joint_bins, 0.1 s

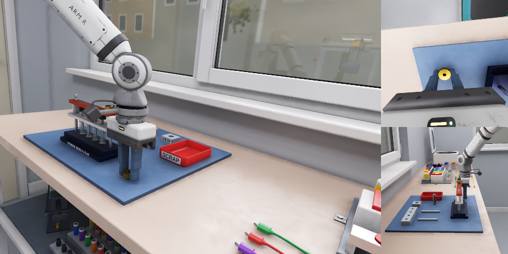R joints 51 37 97 0 46 -50, 412 -441 26, 0 0 -100, 2 100 0, 29. Torso joints 429. Base. Camera 68 -847 284, 78 57 -26, 61 -79 10

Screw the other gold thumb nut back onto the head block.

127 122 128 128 133 122 0 128 128 128 128
